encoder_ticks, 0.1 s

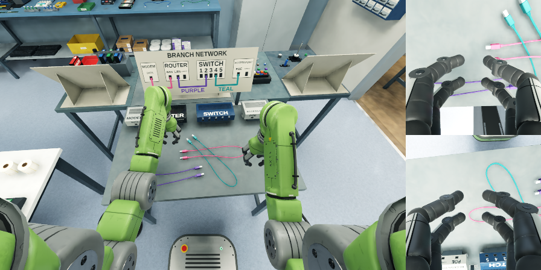R joints 1 -41 94 66 106 164 14, 415 -208 190, 0 0 -100, 0 100 0, 25, tips 18 -21 146, 18 20 147, -18 20 147, -18 -20 147. L joints -5 1 65 42 127 139 -138, 553 154 137, 0 0 -100, 0 -100 0, 25, tips 18 20 147, 18 -20 147, -18 -20 147, -18 20 147. Torso joints 796. Base. Head 0 54. Camera 110 -3 783, 58 0 -81, 0 -100 0
2065,1580,3113,2794,3251,3914,2210,25,18,-21,146,18,20,147,-18,20,147,-18,-20,147,1989,2054,2792,2532,3490,3630,477,25,18,20,147,18,-20,147,-18,-20,147,-18,20,147,796,0,0,2048,2047,2662

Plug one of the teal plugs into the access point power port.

2063,1574,3116,2799,3250,3915,2211,25,18,-21,147,18,21,147,-18,21,147,-18,-21,147,1991,2048,2797,2535,3489,3632,475,25,18,20,147,18,-20,147,-18,-20,147,-18,20,147,796,34,-26,2065,2047,2662
